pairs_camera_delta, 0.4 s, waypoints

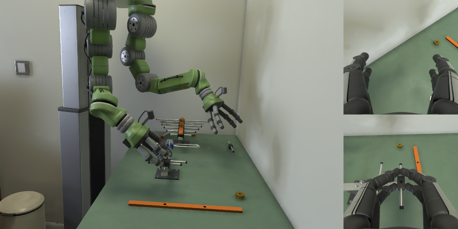R -23 137 894, 75 65 8, -6 20 -98, 0, tips 18 -7 146, 18 6 146, -18 16 146, -18 -15 146. L 231 46 1139, 50 81 -31, -67 13 -74, 126, tips 18 74 147, 18 -74 147, -18 -74 147, -18 74 147. Base. Camera 444, 4 -98 -20

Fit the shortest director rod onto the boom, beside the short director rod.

R: position x=-1 y=+14 z=+3 rotation rx=+0.0 ry=+0.1 rz=+0.0 thumb thumb_x=+0 thumb_y=+3 thumb_z=-1 index index_x=+0 index_y=-4 index_z=-2 middle middle_x=+0 middle_y=-4 middle_z=-1 ring ring_x=+0 ring_y=+5 ring_z=-2 | L: position x=+0 y=+0 z=+0 | base forward=+0 left=+0 turn_left=+0.0
